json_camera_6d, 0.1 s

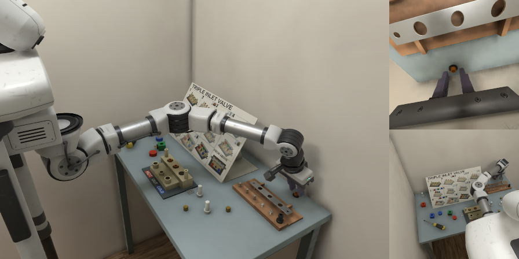R 343 202 948, 31 73 61, -52 -41 75, 26. Base. Camera 646, 1 -88 -47
{"arm": {"position": [0.343, 0.202, 0.948], "rotation": [-0.797, 0.549, -0.253, -0.519, -0.407, 0.752], "gripper": 0.026}, "base": [0.000, 0.000, 0.000]}

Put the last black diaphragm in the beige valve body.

{"arm": {"position": [0.346, 0.206, 0.952], "rotation": [-0.797, 0.549, -0.253, -0.518, -0.404, 0.754], "gripper": 0.026}, "base": [0.000, 0.000, 0.000]}
